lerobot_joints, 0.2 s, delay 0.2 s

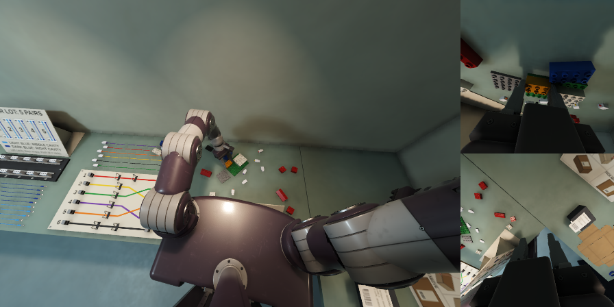R joints 61 -2 12 126 0 43 -31, 193 -426 403, 0 -1 -100, -49 -87 1, 42. L joints 3 77 21 59 32 44 26, 446 123 31, -26 -38 -89, 83 -56 0, 46. Torso joints 847. Base. Head 12 60. Camera 8 13 926, 49 10 -87, 21 -98 0
{"right_j1.pos": 60.8, "right_j2.pos": -1.8, "right_j3.pos": 11.9, "right_j4.pos": 126.2, "right_j5.pos": -0.4, "right_j6.pos": 43.4, "right_j7.pos": -30.8, "right_grip.pos": 45, "left_j1.pos": 2.6, "left_j2.pos": 77.1, "left_j3.pos": 21.5, "left_j4.pos": 59.0, "left_j5.pos": 32.0, "left_j6.pos": 44.2, "left_j7.pos": 26.2, "left_grip.pos": 49, "t1.pos": 846.9, "forward.pos": 0.0, "left.pos": 0.0, "turn_left.pos": 0.0, "pan.pos": 11.9, "tilt.pos": 60.0}

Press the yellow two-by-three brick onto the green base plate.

{"right_j1.pos": 60.8, "right_j2.pos": -1.8, "right_j3.pos": 11.9, "right_j4.pos": 126.2, "right_j5.pos": -0.4, "right_j6.pos": 43.3, "right_j7.pos": -30.8, "right_grip.pos": 45, "left_j1.pos": 2.5, "left_j2.pos": 77.1, "left_j3.pos": 21.8, "left_j4.pos": 59.1, "left_j5.pos": 32.3, "left_j6.pos": 43.4, "left_j7.pos": 25.7, "left_grip.pos": 65, "t1.pos": 847.2, "forward.pos": -0.2, "left.pos": 0.0, "turn_left.pos": 0.0, "pan.pos": 12.0, "tilt.pos": 60.0}
